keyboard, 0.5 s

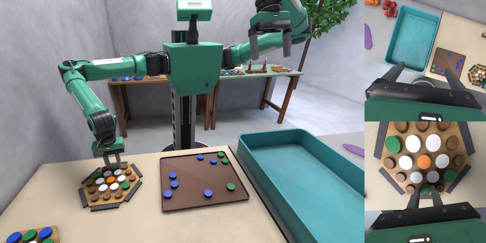R -290 503 518, 0 100 0, -96 0 -29, 29. L 288 82 577, 13 92 -37, -96 3 -27, 110. Base. Camera 1313, 0 50 87, 100 1 0

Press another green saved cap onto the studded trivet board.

R> r10 x29 L> s1
